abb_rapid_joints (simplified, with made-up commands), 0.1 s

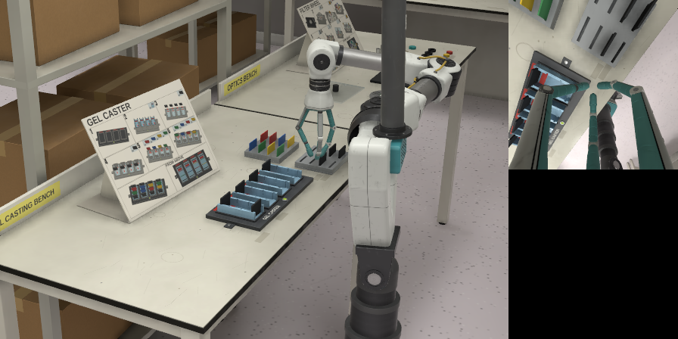R joints 90 113 -74 127 -81 99 26, 249 -448 984, 0 1 -100, -98 19 0, 19, tips 0 -16 199, 14 8 200, -13 7 199. Torso joints 311. Base. Camera -172 1802 1953, 24 -88 -41, -96 -27 1
MoveAbsJ [89.6,112.7,-73.5,127.0,-80.9,99.2,26.2], v10, fine, tool0;
g_MoveTo 18.5;
Set_thumb [0.0,-16.2,199.4];
Set_index [13.8,7.9,199.7];
Set_middle [-12.9,7.4,199.1];
Set_torso [311.3];
Set_base [0.0,0.0,0.0];

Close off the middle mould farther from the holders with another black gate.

MoveAbsJ [90.0,119.3,-74.8,120.5,-82.7,99.4,12.9], v400, fine, tool0;
g_MoveTo 18.1;
Set_thumb [0.0,-16.1,199.4];
Set_index [13.7,7.8,199.7];
Set_middle [-13.2,7.5,199.2];
Set_torso [310.4];
Set_base [0.0,-0.2,0.0];
